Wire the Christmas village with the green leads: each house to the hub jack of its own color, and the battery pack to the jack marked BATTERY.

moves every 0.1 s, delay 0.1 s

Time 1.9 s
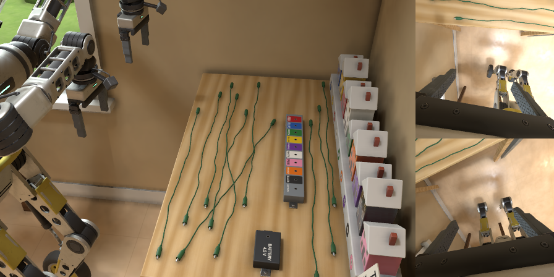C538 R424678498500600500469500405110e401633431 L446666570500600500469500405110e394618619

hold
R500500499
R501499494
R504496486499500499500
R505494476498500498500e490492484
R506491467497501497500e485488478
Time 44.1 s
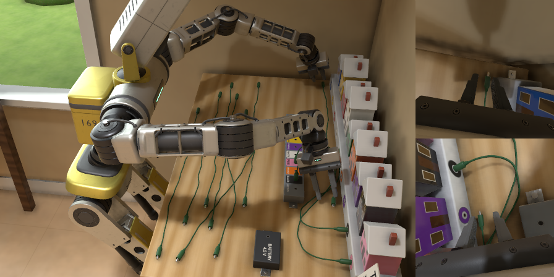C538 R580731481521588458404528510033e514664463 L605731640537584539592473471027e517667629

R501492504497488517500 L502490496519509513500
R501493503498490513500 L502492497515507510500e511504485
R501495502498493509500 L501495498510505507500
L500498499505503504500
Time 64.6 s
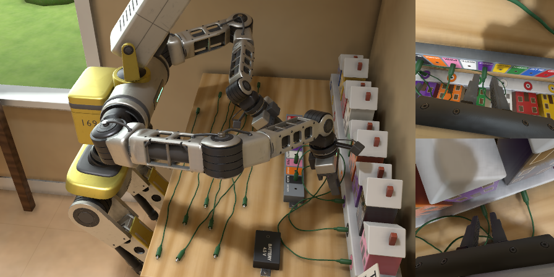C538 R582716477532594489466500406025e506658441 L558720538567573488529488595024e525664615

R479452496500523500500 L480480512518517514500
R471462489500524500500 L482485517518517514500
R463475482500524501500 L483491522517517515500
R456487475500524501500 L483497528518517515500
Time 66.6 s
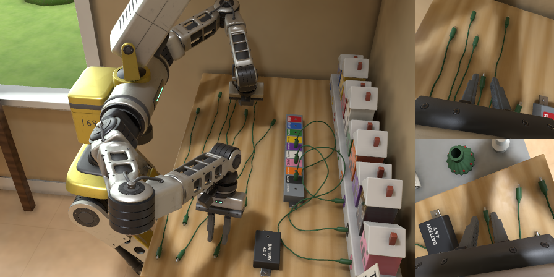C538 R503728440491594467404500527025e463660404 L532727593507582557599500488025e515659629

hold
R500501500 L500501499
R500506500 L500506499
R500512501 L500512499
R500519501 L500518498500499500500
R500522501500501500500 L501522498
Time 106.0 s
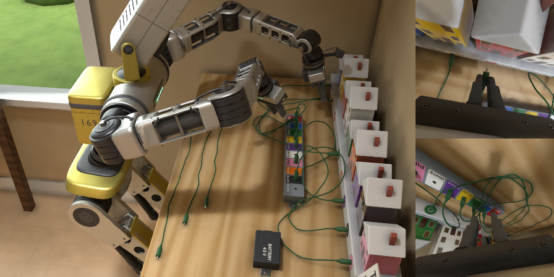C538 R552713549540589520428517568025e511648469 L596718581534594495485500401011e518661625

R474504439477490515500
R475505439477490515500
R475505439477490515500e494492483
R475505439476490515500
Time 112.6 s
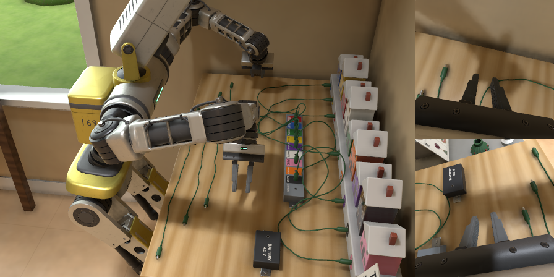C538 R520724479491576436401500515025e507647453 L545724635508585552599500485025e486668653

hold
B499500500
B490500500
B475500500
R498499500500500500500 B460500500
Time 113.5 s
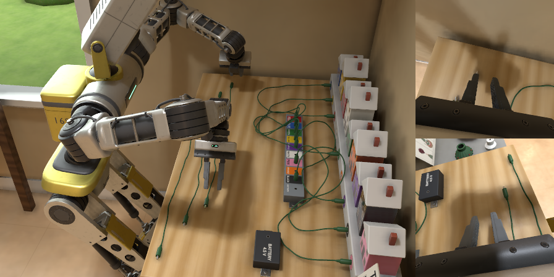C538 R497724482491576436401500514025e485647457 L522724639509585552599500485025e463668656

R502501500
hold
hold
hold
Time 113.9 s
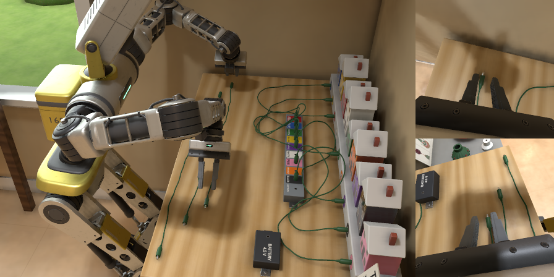C538 R497724482491576436401500515025e484647457 L522724639508585552599500485025e462668656

hold
R500505500 L500505500
R499510500 L499510500
R499517501500501500500 L499517500
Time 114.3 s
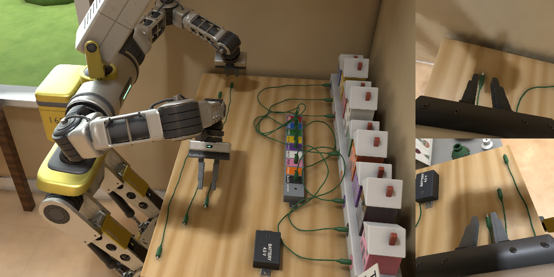C538 R497726482490576436401500515025e485648457 L521726639508585552599500485025e463668656

R499522501 L499522499
R500523501 L500523499500501500500
R500520501 L500520499
R500514500 L500514500
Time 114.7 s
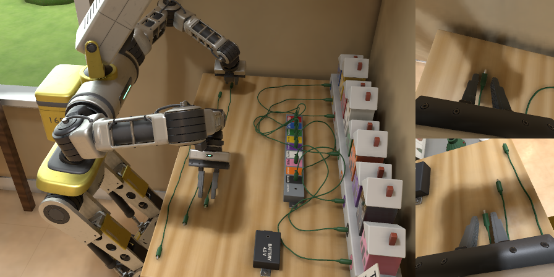C538 R496736483490576436401500515025e487654459 L521736639509585552599500484025e464670656

R500508500500501500500 L500508500
R500504500 L500504500
R500501500500500500475 L500501500500500500475
hold
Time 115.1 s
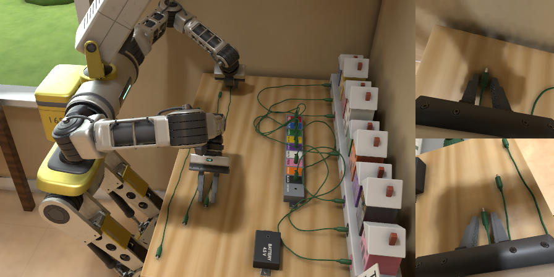C538 R497737483490576436401500516011e488656459 L521737639509585553599500484017e465670656

hold
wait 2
R500498501 L501498499
R500494502501500500500 L501493498
R501486504503502498500 L501484495500503500500
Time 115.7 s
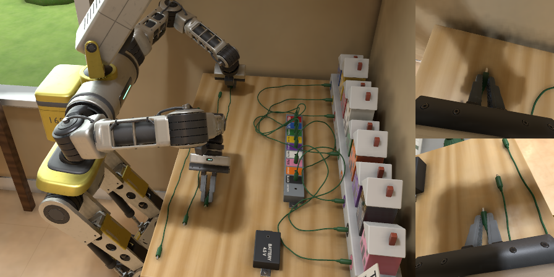C538 R497735483490577437401500516011e487655459 L521735638509585552599500483011e465670656

R502480506505504495500 L502477491500507500500
R506478509509507491500 L508469484500512500500
R512478513513510488500 L515464477500516500500
R518480515515512487500 L522462471500519500500
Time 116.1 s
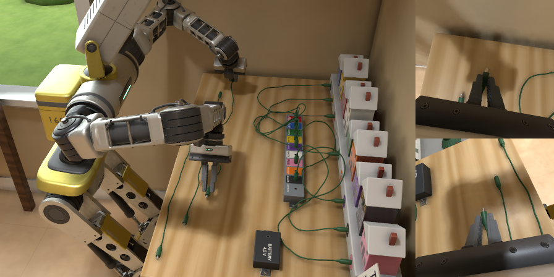C538 R499727487494585447404509526011e484649454 L525724632517585550595500468011e465667655

R522482517515512486500 L527463468500520500500
R525485519515512486500 L531464466500520500500
R526486520515512486500 L533467464500519500500
R527488520516512486500e495495493 L534473462500519500500
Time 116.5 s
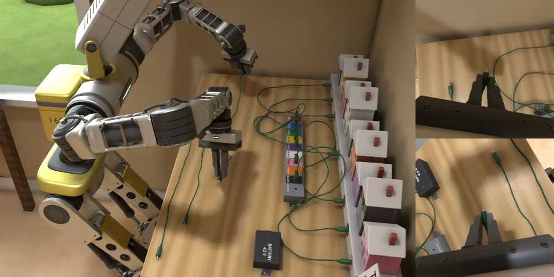C538 R511720496507595470415522549011e481646449 L538707615532585542580500439011e474659649

R528489521516511486500 L535478461500520500500
R528491522515511486500 L536486459500520500500
R527493523515512485500 L537492458500520499500
R527495524515512485500 L538497457500520499500
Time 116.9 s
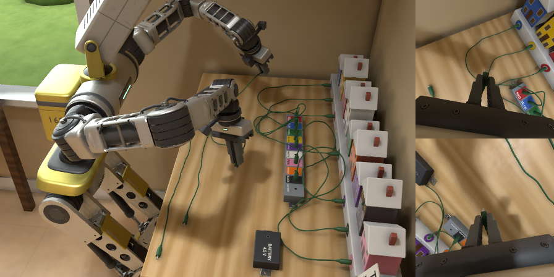C538 R522716504522597486429525565011e480645448 L551702599542585533561501421011e485654638

R527496524516511486500 L539498456499520499500
R526498525516511486500 L540500455499520500500
R526499525515512486500 L540500456500520500500
R526499526515512486500 L539501456500520499500
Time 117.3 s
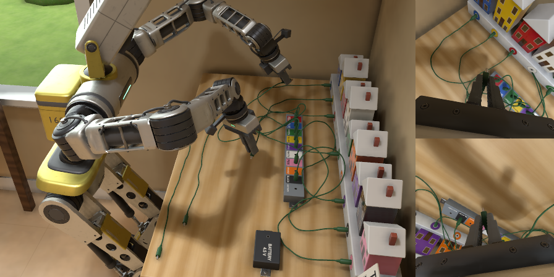C538 R535715515543590503449522583011e481648449 L570701578550585517532500405011e495653625

R527499526515512485500 L538502457500519499500
R527500524516511485500 L537507460500519499500
R526503522516511486500e507510510 L536513465499520499500
R526507519515512486500e508514511 L532523473499520500500
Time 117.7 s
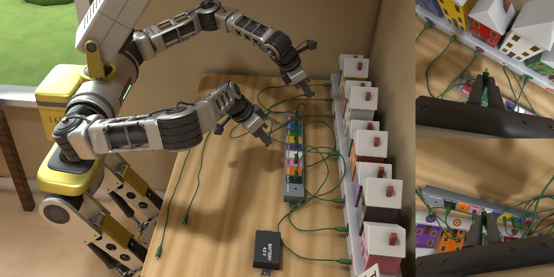C538 R545715524561579512465512593011e485652453 L583704562553585504508500400011e503657611

R525510515514511487500 L528531481500518500500
R520510510511509489500 L520531490500514499500
R514509505508506492500 L513525495500510499500
R507505502504503496500 L506513500500505499500
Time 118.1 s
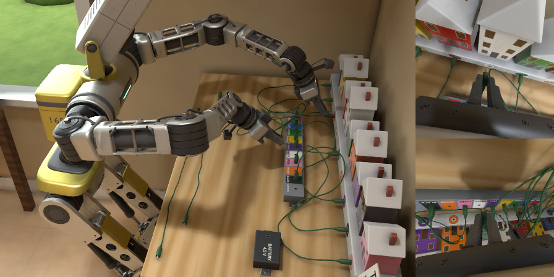C538 R554719528574566515479501598011e488660457 L592716556553585492486500401011e506665605

L502505500
hold
hold
hold
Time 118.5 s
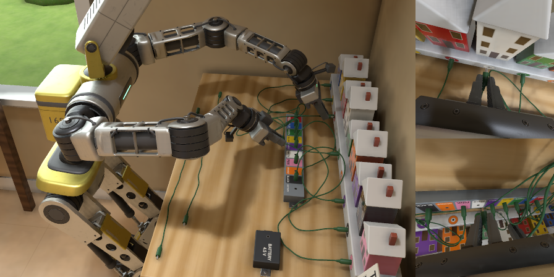C538 R554720528575565515480500598011e488661457 L592717556553584492485500401011e506666605

hold
R505500499 L501504503
R511501498 L502509505
R518503498 L504517507
R521505497 L505523506
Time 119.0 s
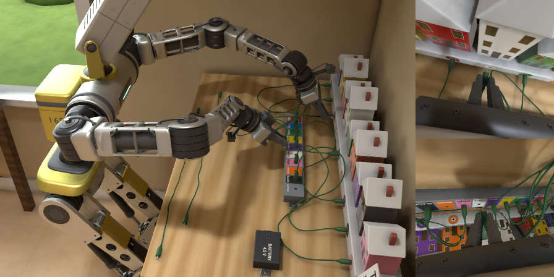C538 R557720528575565515480501598011e489662458 L593720557553585492485500401011e507668605

R519508497 L506526502
R514511498 L506524497
R507510499e502504505 L505517495
R503507500 L504511493
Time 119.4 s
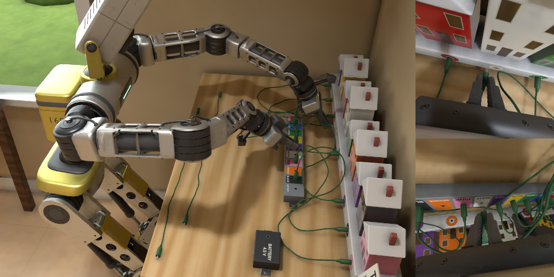C538 R565724527575565515480500598011e490665459 L595730557553585492485500401011e508673602

L501505487
R500501500 L498502482
L498500481
L498500485
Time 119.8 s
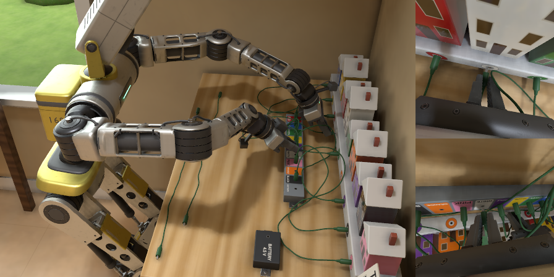C538 R565725527575565515480501598011e490665460 L595732552553585492485500401011e508674597

hold
L500500500
L501499507
L501499511
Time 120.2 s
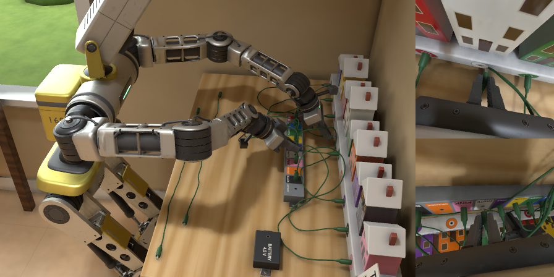C538 R565725527575565515480501598011e490665460 L595732549553585492485500401011e509674596

L501499510
hold
L500500501
R500501500 L501500500
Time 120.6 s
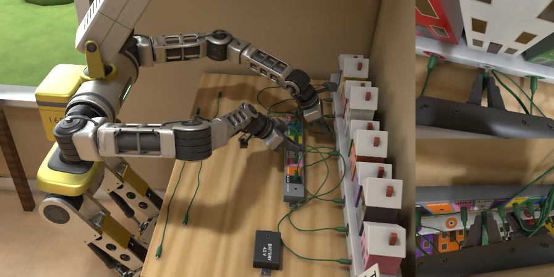C538 R565725527575565515480501598011e490665460 L595732552553585492485500401011e508674598

R500503500 L503500500
R500507500 L505500499
R500512500 L508500499
R499517500 L511500499
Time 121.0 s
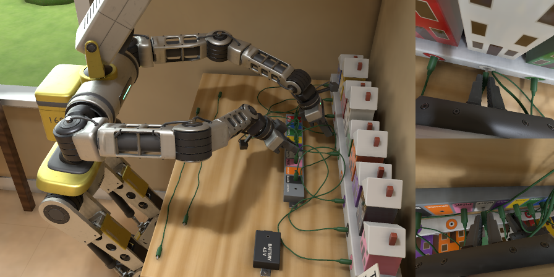C538 R565726527575564515480501598011e490666460 L597732552552585492485500401011e509675596

R499522500500500501500 L513500499
R500523500 L514500499
R499521499 L511500499
R499517500
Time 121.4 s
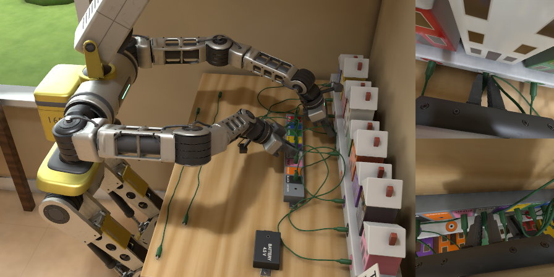C538 R565729527578561515480501598011e490669460 L598732552551586492485500401011e509676591

R499511500 L507500500
R499505500 L503500500
R499503500
L503500500
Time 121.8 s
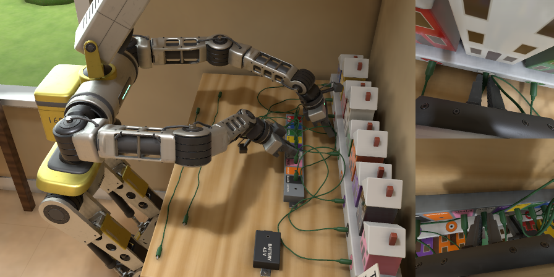C538 R565729527576563515480500598011e490669460 L598732552552585492485500401011e509676593

hold
hold
R500501499 L501500500
R500499499500500501511 L500500500500500499511
hold
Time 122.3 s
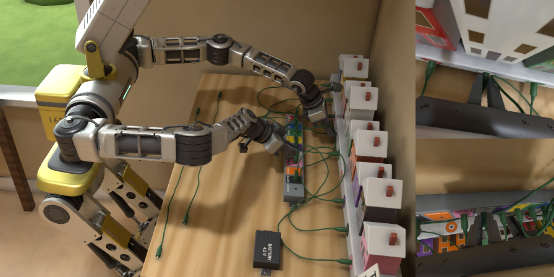C538 R565729527575564515480500598016e490668459 L598732552552585492485500401011e509675594

hold
hold
R499499501 L499500501
R497498500 L498497501
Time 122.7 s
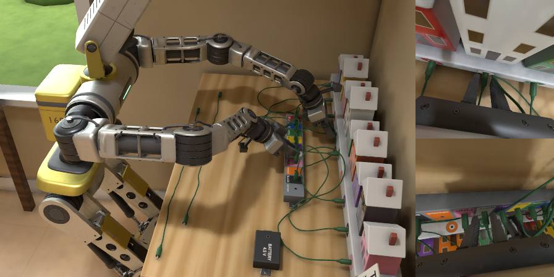C538 R565728526575564515480500598022e490668459 L598732552552585492485500401022e509675594

R494495499499500501500e498490498 L496493501
R489489497497498503500 L492486501500498500500e498485509
R483483496495496505500 L489477501500494500500e498480509
R477476493490493509500 L488464502499489500500e498476507
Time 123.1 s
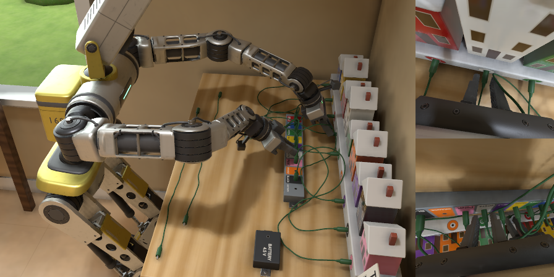C538 R561725526573567515478502598022e489662458 L596728553553585493487500401022e508670598

R473472490486490513503 L487455502499485501503
R469474486484488515500 L486451505500483501500
R466479480483487516500 L485453506500483501500
R463488474483486517500 L479461513500482501500
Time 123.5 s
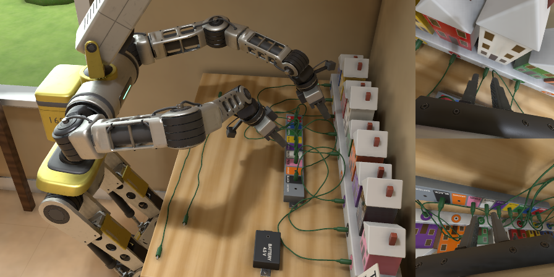C538 R549714521558581510462516591025e484649454 L590708554553585504509499400025e506658599

R461497469483486517500 L473472521499482501500
R459503466483487516500 L466484529499482501500
R459506464482487516500 L460493534500482501500
R458508463482487517500 L456498538500482501500
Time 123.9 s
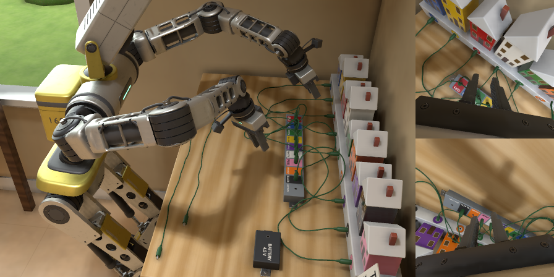C538 R532713508536593498441524577025e479644447 L578698564549586517535499406025e501651610

R459507463482487517500 L455500539500482501500
R459507463483487516500 L455501540500481501500
R458507462483487516500e492494491 L455502539499481501500e478496534
R458507462482487517500e493494493 L454503539499482501500e476498533
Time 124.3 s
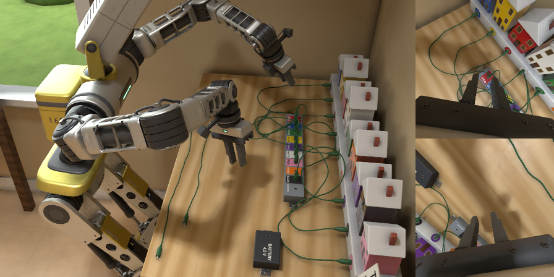C538 R515715493515597479422525557025e475642442 L559697581542586529559498419025e493649626

R459507463482487517500e495496495 L454505539500482502500
R459508463482487516500 L456511537500482502500
R460510464482487516500 L458517535499482501500
R462514466483487516500 L459524533499482501500
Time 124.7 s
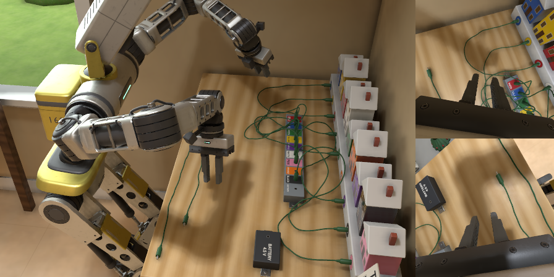C538 R497719478499590457408515535025e473641440 L541700597533586538578498437025e483651639

R466518470484488515500 L459529532500481502500
R475518477487491512500 L460533530500481502500
R484515485491494508500 L461535529500482501500
R492509493495497504500 L463536528500483501500
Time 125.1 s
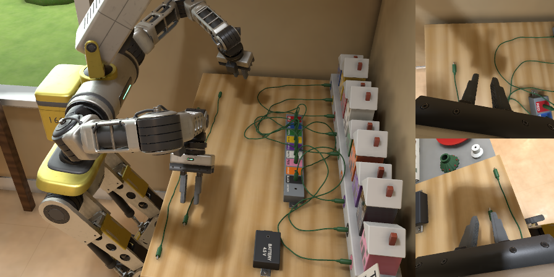C538 R483726467490577438402501517025e476645441 L522715613519587545593499463025e474660649

L465534526499483501500
L473528520499486501500
L482520513500491501500
L492510506500496500500
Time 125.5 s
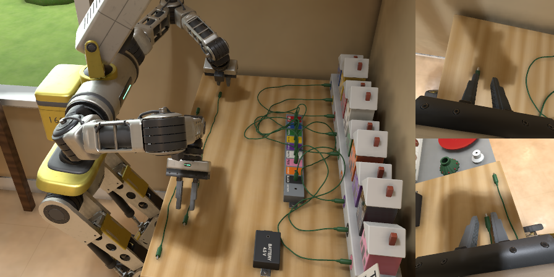C538 R482727466489576436401500516025e477646442 L510727622509588548598500483025e466668655

L497504502
hold
hold
hold
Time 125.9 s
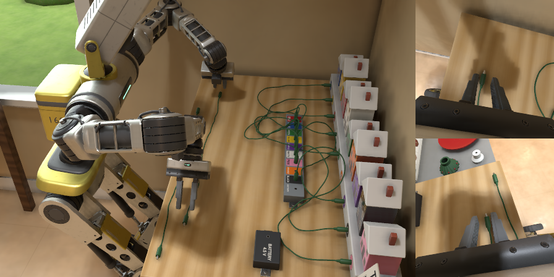C538 R482727466489576436401500516025e477646442 L510728622508588547599500484025e465668655

hold
L501499500
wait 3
R500506500 L500506500
R500513501 L500513499
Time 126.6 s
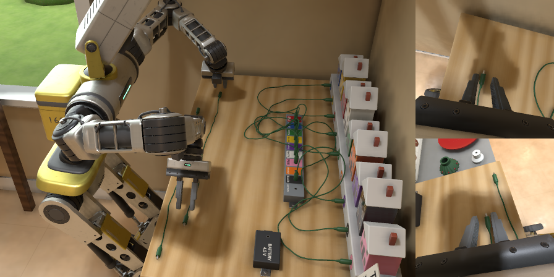C538 R482727466489576436401500516025e477646442 L510728622508588547599499484025e465668655

R500520502500501500500 L500520499500501500500
R500523502e509512508 L499522500e505500498
R500518501 L499518500
R500511500 L500511500
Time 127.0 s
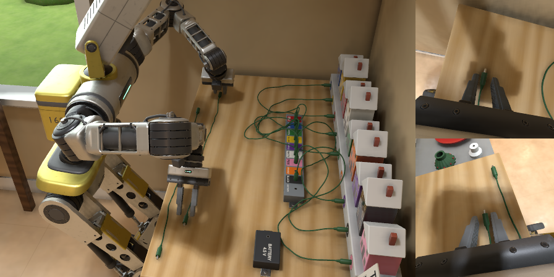C538 R482736467489576436402500517025e480651445 L510736622509588548598500483025e467669654

R500505500 L500505500
R500502500500500500475 L500501500500500500475
hold
hold
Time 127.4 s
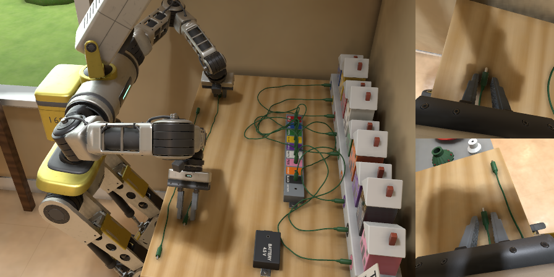C538 R482737467489576436402500517011e481652445 L510737622509588548599500483011e468669654

hold
R501501500
R501498500 L500498499
R501494502501501500500 L500494498
R501487503502503498500 L500485494498498498500
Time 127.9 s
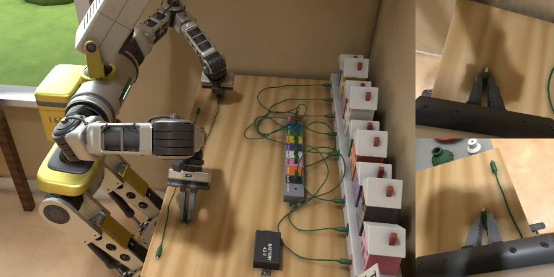C538 R483737467489576436402500518011e480651444 L510737622509588547598499483011e467669654

R501483504504505494500 L501478489494495496500
R503481503507508490500 L505475478490491493500
R506482501510511487500 L510475466487488490500
R510483498512513485500 L514479454485487489500
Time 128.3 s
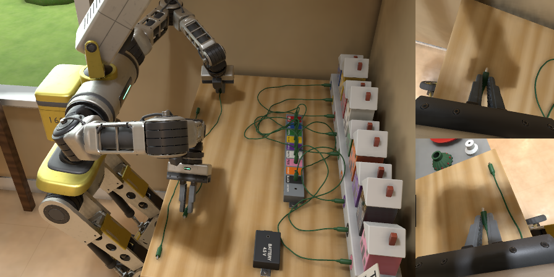C538 R483729468492582443404509527011e474646438 L511728615512591539599491493011e468666654

R512485496512514485500 L517483447484487489500
R514486495511514485500 L519486444484486488500e526482482
R516487494511513484500 L520487443484486488500
R517488493512513484500 L520487443484486488500
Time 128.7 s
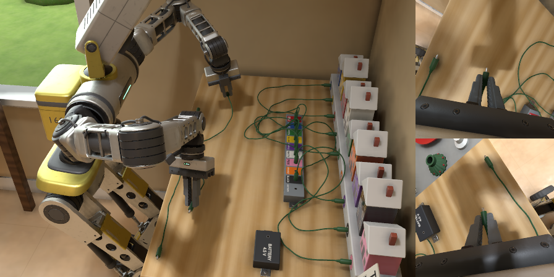C538 R489723466502591459416524548011e462644426 L518721592521596520595475517011e479659646

R517489492512514484500 L519489442484486488500
R518490491512514484500 L518491442484486488500
R520491491511513484500e475507481 L518493441483486488500e526491470
R520493491511513484500e477508483 L517495441483486488500
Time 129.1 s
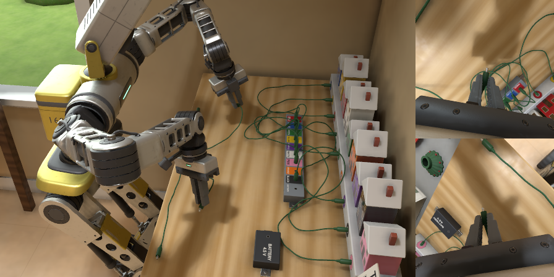C538 R496718463518595473434532568011e451647417 L525716567535594504584467542011e490655633

R520494491511514484500 L516496441484486487500
R520495490512514485500 L514498440484486487500
R521495491512513485500 L514499440484486488500
R521496491512513484500 L515499440484486488500
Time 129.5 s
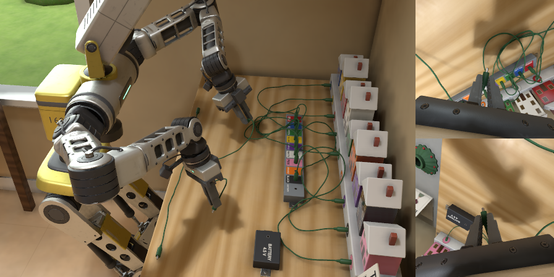C538 R505716459535592483457532585011e442652411 L531715542551586491567467566011e501655615

R521498491511513484500 L515498440484486488500e519506447
R521500492511514484500 L515499440484486487500e515507443
R521500492512514484500 L515499440484486487500
R521502493512513484500 L515499441483485487500
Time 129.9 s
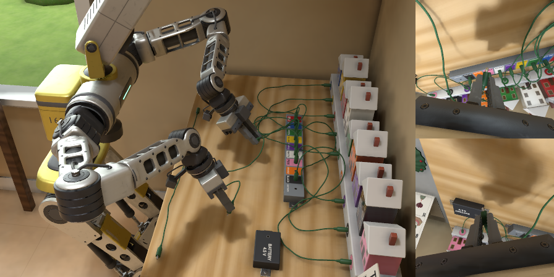C538 R515715454555583489486522596011e437658407 L537714512569571484544477587011e507659591

R521504493512513484500 L516500443483485488500
R520507495511513484500 L520504450484486488500
R518509496511513485500 L523509459486487488500
R513509498509510488500 L522511474489490490500
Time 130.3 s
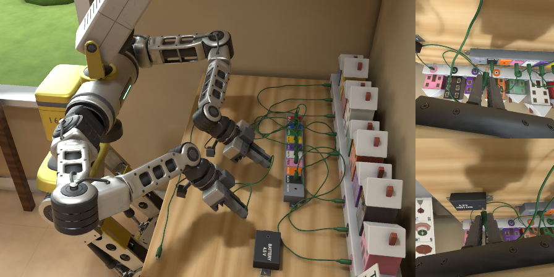C538 R523718452571569489508507599011e436664406 L544716490582555485522494597011e506668568

R509507499506507492500 L519511488492493493500
R505503500503504496500 L512507498496496496500
hold
L501500501
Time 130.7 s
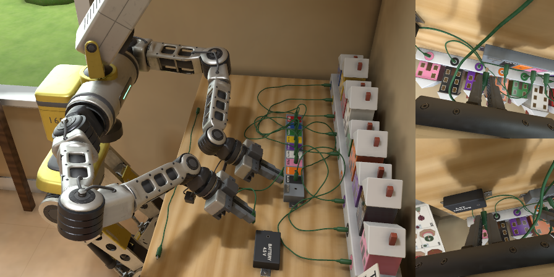C538 R526720451576564488515500599011e437666406 L549719487586548486516500599011e505673564

hold
hold
hold
R504500497 L505500502
R510501495 L512501503
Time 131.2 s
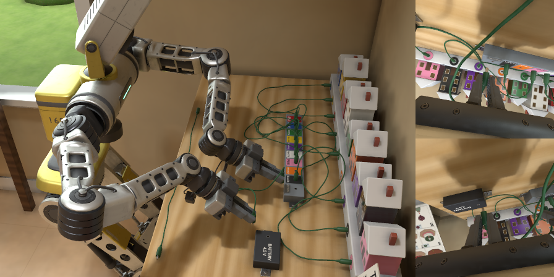C538 R527720451576564488515500599011e438666406 L550719487587548487515500599011e505673564

R516503492 L519503504
R519505490 L522506505
R517508491 L519509504e501504503
R512511493 L514511503e500502500
